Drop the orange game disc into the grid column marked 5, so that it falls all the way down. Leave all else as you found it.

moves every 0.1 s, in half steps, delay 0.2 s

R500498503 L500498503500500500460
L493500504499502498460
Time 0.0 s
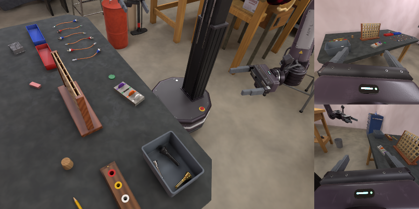C551 R479624496542525413415479452110e466552612 L577629381401510490490504599110e637556427

L478502505499506496460
R501500502 L454506508498510491500
L430512510497514487500
L411516513495520485460
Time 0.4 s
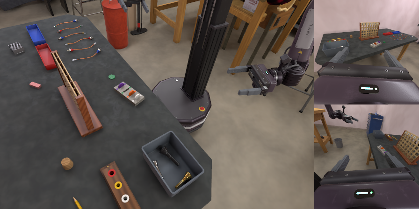C551 R479623496542525413415479452110e466552612 L573629382401512493493505600108e636555425

L400516515496524483462
L397518514496524480500
L398518516496524480500
L398518516494524481500
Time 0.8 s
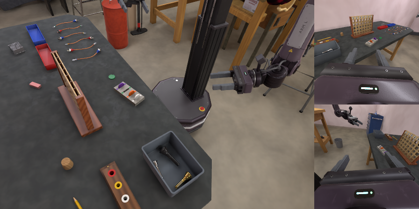C551 R479624496542525413415479452110e466552612 L552633384403524507509508599050e626547413

L398520516494522481500
L405520515494522481500
L415518514496520483500
L421518512497520481500
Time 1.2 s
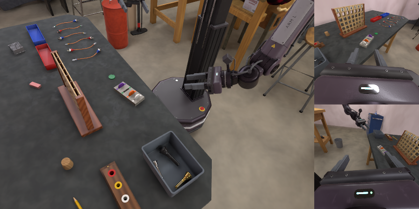C551 R479624496542525413415479452110e466552612 L529638387410537522527509596048e619544407

L424518512497518481500
L422516514497518484500
L422520516497520484500
L419520516496520483500
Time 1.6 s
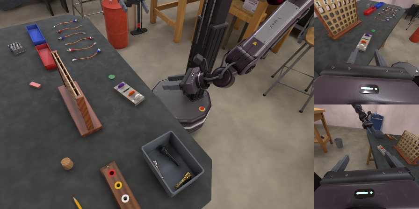C551 R479624496542525413415479452110e466552612 L512643389419548534542507591048e614554407

L416522516494520484500
L415528517494522484500
L416534519496522483500
L435536519495518485500e375504498
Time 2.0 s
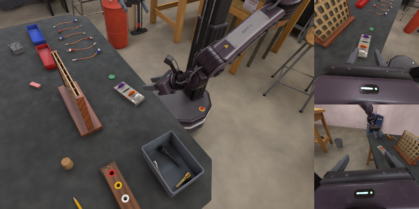C551 R479624496542525413415479452110e466552612 L493649393431558544556504583048e596565404

L458532515495512488500e406492501
L482522507e444498503
R505498503 L495514507499502498500e471500503
L502508506
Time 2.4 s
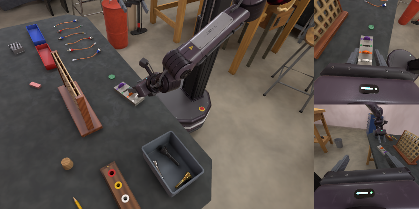C551 R479624496542525413415479452110e466551613 L480656396443565550566500575048e571567404

L500502503
hold
hold
hold
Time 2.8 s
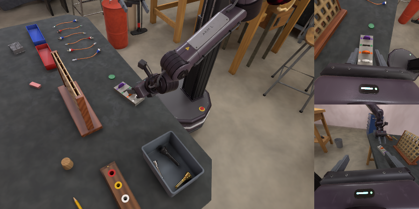C551 R480624496542525413415479452110e467552613 L480658396444566550566500575048e568567404

hold
hold
hold
L505496503
hold
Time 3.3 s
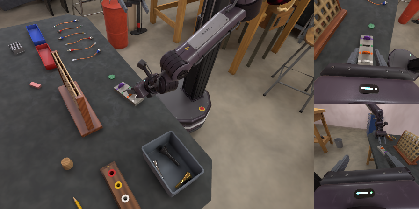C551 R479624496542525413415479452110e467552613 L480658396444566550566500575048e568567404

hold
L501498504
L500504506
L498512507
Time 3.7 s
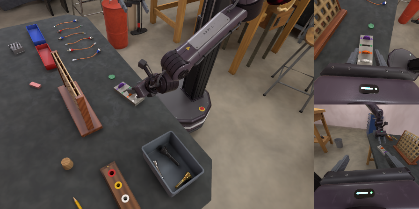C551 R479624496542525413415479452110e467552613 L480658396444566550566500575048e569567404

L493522511e477504507
L491530511e469504510
L491530511
L492528512
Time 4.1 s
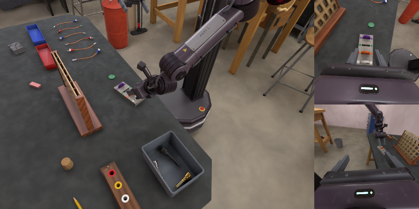C551 R479624496542525413415479452110e467552613 L479662398444566550566500575048e567568405

L495520510
L498512504
hold
L503500503
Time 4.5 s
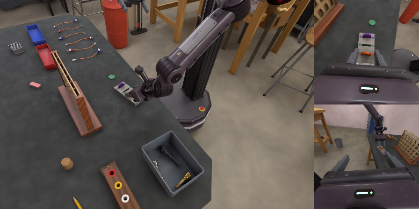C551 R479624496542525413415479452110e467552613 L477668400444566550566500575048e561570408

L503498503500500500460
L503498503500500500460
L503498503500500500460
hold
L501496502500500500460
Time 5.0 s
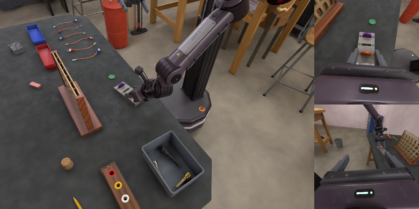C551 R479624496542525413415479452110e467551613 L477668400444566550566500575048e560571408

L501496502500500500468
hold
L503498503
hold
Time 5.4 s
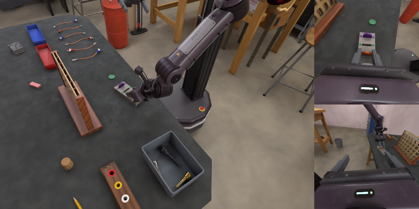C551 R479624496542525413415479452110e467551613 L477668400444566550566500575031e560571408

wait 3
L503486503
L503472503500498500500
L500454500500490500500
L499440498500480500500
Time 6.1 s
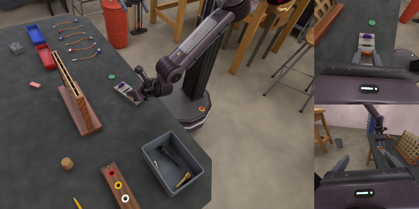C551 R479624496542525413415479452110e467552613 L477667400444566550566500575031e561570408

L493424495500472500500
L485414495501466502500
L474412494500464503500
L465416493498464501500
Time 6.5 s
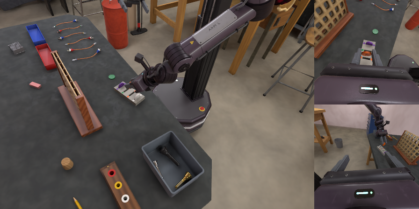C551 R479624496543525413415479452110e467552613 L475653399436566540552500585031e576566402

L455420491500462500500
L447426490500462500500
L441432490500464500500
L436438489500464500500
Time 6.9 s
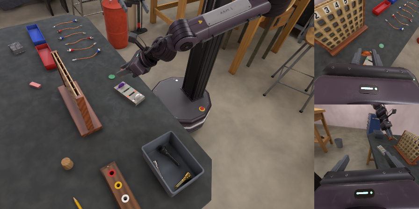C551 R479624496542525413415479452110e467552613 L467635396427566520526500597031e586561401

L433446489500462500500
L429448487498462501500
L426454487498462501500
L424458488500462500500
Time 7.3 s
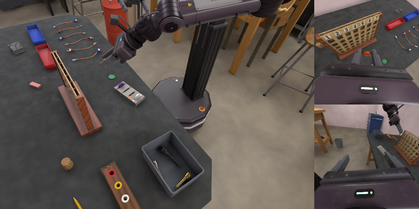C551 R479624496543525413415479452110e466552613 L452622394425566499498500600031e580561401

L423464487500462500500
L422470485498464501500
L420478486498464501500
L423488487499464498500
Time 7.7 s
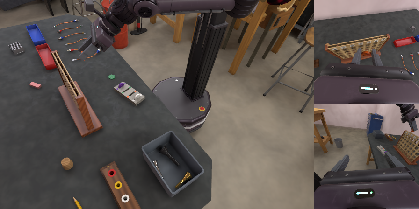C551 R479624496542525413415479452110e467552613 L435614390428566478470499595031e564564404

L440506491499468498500
L461522494500476500500
L483524496498488501500
L500518497
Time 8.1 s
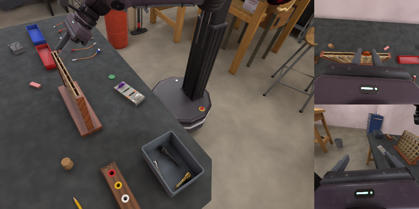C551 R479624496542525413415479452110e467551613 L419613388436566460447500585031e544565412

L506510498
L504504499
L503502500
hold
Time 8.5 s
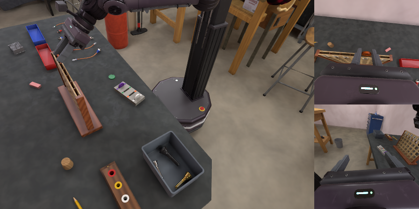C551 R479624496542525413415479452110e467551613 L418617387437565458444500583031e541566415

hold
hold
hold
hold
L504498499
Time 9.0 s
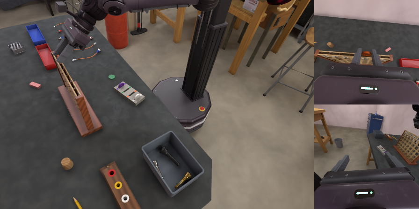C551 R479624496542525413415479452110e467551613 L417617387437565458444500583031e540566415

hold
L504498499
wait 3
L503502497
L502504496
L502506499
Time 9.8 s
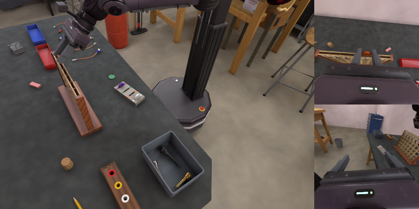C551 R479624496542525413415479452110e467551613 L418617387437565458444500583031e541566415

L501504502
hold
L504500502
hold
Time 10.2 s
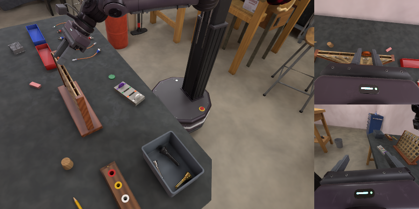C551 R479624496542525413415479452110e467551613 L417619386437565458444500583031e540566415

hold
L503502500
L503508500
L503512500
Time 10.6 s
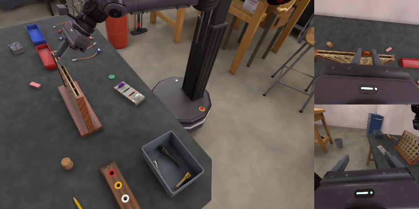C551 R479624496542525413415479452110e467551613 L417619387437565458444500583031e540566415

L503512500
L504510502
L504506502
hold
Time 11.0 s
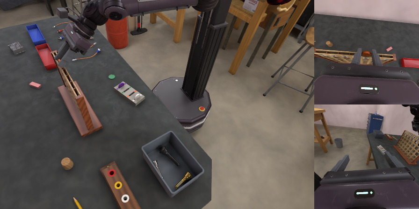C551 R479624496542525413415479452110e467551613 L417622386437565458444500583031e540567416

hold
L504498499500500500514
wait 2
L503498500
hold
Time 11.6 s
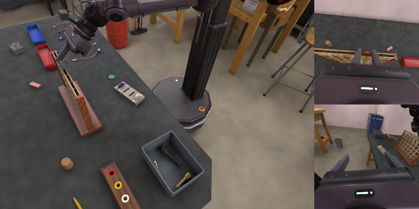C551 R479624496542525413415479452110e467551613 L418623387437566458444500583031e540567416

hold
L504496502500500500540
L508488504500500500540
L515480508500500500540
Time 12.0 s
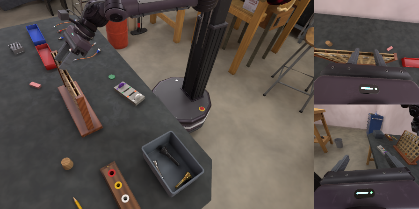C551 R479624496542525413415479452110e467551613 L417623387437566458444500583052e540567416

L528472518500500500537
L543468526
L557468536
L566474544
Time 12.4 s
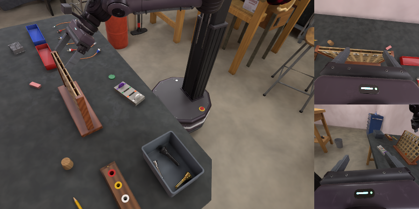C551 R479624496543525413415479452110e467551613 L421618389437565458444500583109e543567414

L562482542
L551488533
L535494523
L523498515
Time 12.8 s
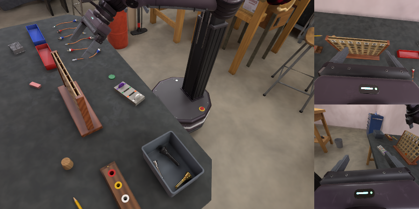C551 R479624496542525413415479452110e467551613 L434613398437565458445500583110e555568408

L511498507
L505500503
hold
hold
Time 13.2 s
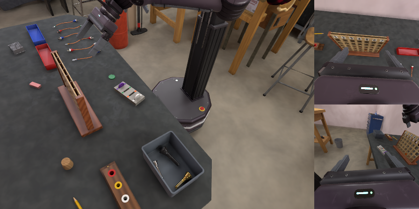C551 R479624496542525413415479452110e467552613 L438613400437566458444500583110e559569407

hold
hold
hold
hold
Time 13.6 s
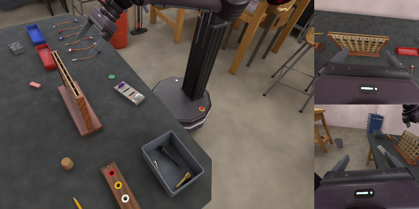C551 R479624496542525413415479452110e467551613 L438613401437566458444500583110e559569407

hold
hold
hold
hold
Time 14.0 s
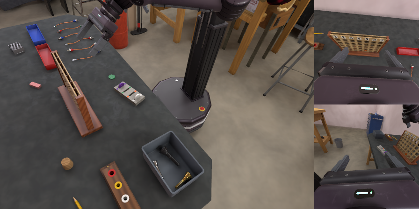C551 R479624496542525413415479452110e467551613 L438613400437566458444500583110e560569407

done
